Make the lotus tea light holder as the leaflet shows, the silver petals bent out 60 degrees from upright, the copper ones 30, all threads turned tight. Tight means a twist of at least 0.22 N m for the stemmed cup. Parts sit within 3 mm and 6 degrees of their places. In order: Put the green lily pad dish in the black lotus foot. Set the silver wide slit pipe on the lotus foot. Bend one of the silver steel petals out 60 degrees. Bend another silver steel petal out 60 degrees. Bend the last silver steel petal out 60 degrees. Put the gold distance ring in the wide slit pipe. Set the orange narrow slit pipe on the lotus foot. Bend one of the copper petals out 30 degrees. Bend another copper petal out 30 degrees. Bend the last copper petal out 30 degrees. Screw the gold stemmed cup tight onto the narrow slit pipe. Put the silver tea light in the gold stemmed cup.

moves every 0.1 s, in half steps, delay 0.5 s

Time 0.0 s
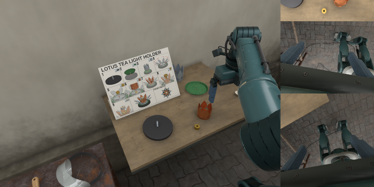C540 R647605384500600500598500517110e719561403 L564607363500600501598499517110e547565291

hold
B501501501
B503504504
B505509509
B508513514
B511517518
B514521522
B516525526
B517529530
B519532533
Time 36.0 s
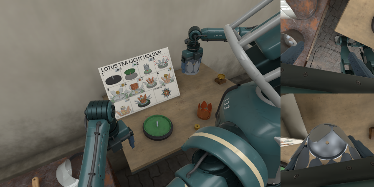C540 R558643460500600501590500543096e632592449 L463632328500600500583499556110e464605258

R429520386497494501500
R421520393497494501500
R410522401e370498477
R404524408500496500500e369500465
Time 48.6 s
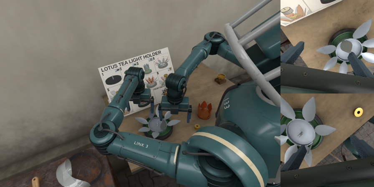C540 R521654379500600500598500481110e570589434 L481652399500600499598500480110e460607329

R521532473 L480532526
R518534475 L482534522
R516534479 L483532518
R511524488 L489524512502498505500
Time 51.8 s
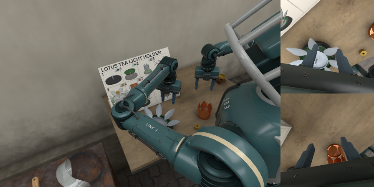C540 R572652435500600499597500475065e646594445 L523650406500600500589500454045e474606350

R584510590 L546552447498514499500e512526507
R581516581503502499500 L526550468498510499500e506524501
R574522570503502499500 L510542485498508499500e503516499
R552528548 L503526495e499512497
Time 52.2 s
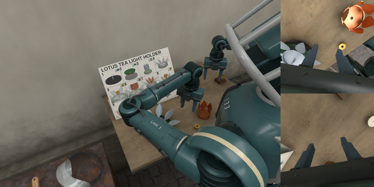C540 R589653455500600499596500472065e661599437 L544653393499600500581501441045e480609355

R531528528500502500500 L500508500500502500500
R511518513 L500500500
R503506504
hold
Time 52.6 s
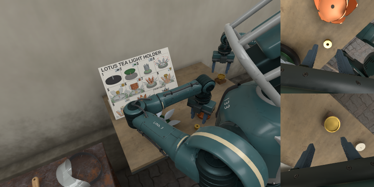C540 R606656471500600500595500470065e668601431 L550664385500600500576500435045e482614356

hold
hold
hold
L498516499500512500500
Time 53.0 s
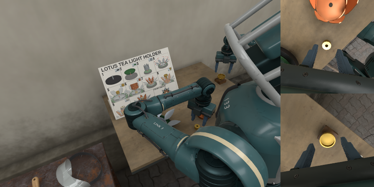C540 R610660475500600499595500469065e669602430 L551665385500600500575500434045e482615356

L496534498500524500500
L496544498500526500500
L496542498500520500500
L498532499
L498520499
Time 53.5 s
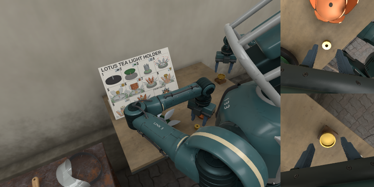C540 R610660475500600500595500469065e669602430 L550666385500600500573500432045e481615356

hold
hold
L500500500
hold
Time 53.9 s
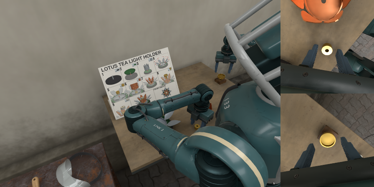C540 R610660475500600500595500469065e669602430 L550674385500600500563500422045e481619355

L500500500500500500460
L500500500500500500460
L500500500500500500460
hold
hold
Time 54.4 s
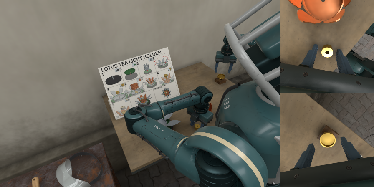C540 R610660475500600500595500469065e669602430 L550675385500600500563500422045e481619354

hold
L500496500
L500482500
L497462501
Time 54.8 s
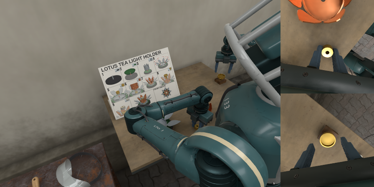C540 R610660475500600500595500469065e669602430 L550675385500600500563500422025e481619354

L490432502
L480410503
L461410505
L438426506
L410450507
L389470509
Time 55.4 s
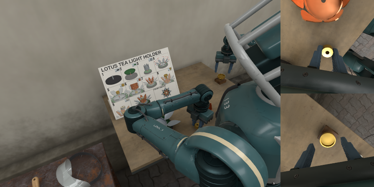C540 R610660475500600500595500469065e669602430 L549670385500600500563500422025e480615354

L377492510
L375506509
L384518509
L399524508499500502500
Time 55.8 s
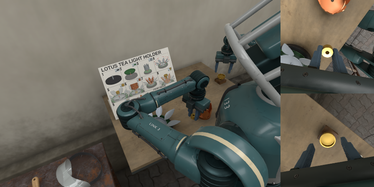C540 R610660475500600500595500469065e669602430 L539652386500600500563500422025e472607348

L432530505
L462530503
L486522501
L496510500
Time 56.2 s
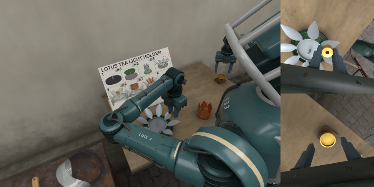C540 R610660475500600500595500469065e669602430 L514651388500600500563500422025e462607332

hold
hold
hold
hold
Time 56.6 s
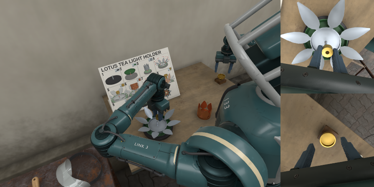C540 R610660475500600500595500469065e669602430 L501657389500600500563500422025e459610327

L500510500
L500520500
L498522499
L498514499
L500512500
L500516500
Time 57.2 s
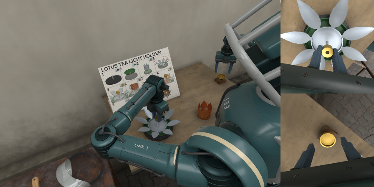C540 R610660475500600500595500469065e669602430 L501658389499600500563500422025e459610327

L500526500
L501534498
L501530498
L501522498
